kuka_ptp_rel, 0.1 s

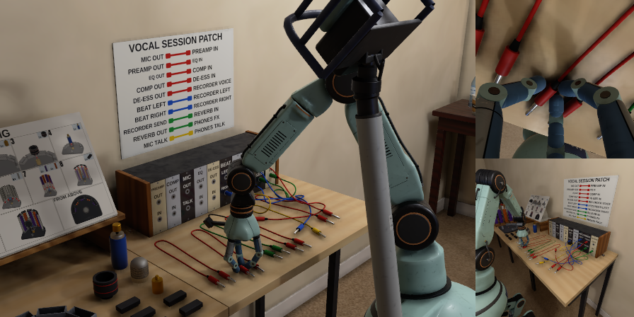R joints -36 11 120 -11 40 134, 308 232 15, -1 0 -100, 0 -100 0, 15, tips 0 -20 146, 10 8 145, -10 8 144. Torso joints 131. Base. Camera -597 1187 782, 65 -68 -33, -72 -69 0

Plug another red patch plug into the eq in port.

GRIP(18.8)
SET_index({index_x 2.8, index_y 1.0, index_z 0.5})
SET_middle({middle_x -2.3, middle_y 0.5, middle_z 0.9})
